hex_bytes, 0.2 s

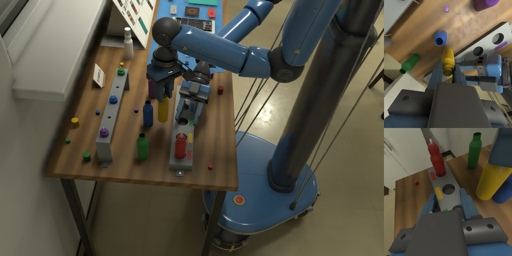R 49 824 782, -25 50 -83, -96 0 29, 50. L -28 736 796, -1 100 1, 77 0 64, 24. Base. Camera 891, 6 74 67, 100 -8 0

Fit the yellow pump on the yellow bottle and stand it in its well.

80080080080080080078076678E7E582B8253B1FF0800800800
